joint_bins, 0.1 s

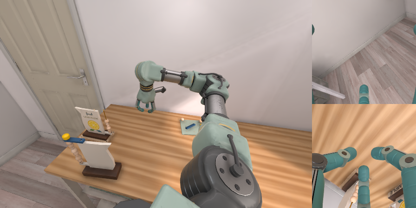R joints 106 81 -93 114 123 -120 -43, 415 -489 991, 20 -18 -96, -40 88 -25, 26, tips 0 -21 147, 18 10 146, -18 10 146. L joints 4 71 62 133 -137 106 -95, 379 487 1234, 97 4 -25, 6 -100 4, 142, tips 0 82 147, 71 -41 147, -71 -41 147. Torso joints 314. Base. Head -56 33. Camera 73 -74 1370, 47 -70 -54, -83 -56 0

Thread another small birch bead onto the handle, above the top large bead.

127 138 128 130 126 128 134 46 128 128 128 128 128 128 128 128 128 128 128 128 128 128 128 128 255 128 128 128 128 128 128 128 128 128 128 128 128 128 128 128
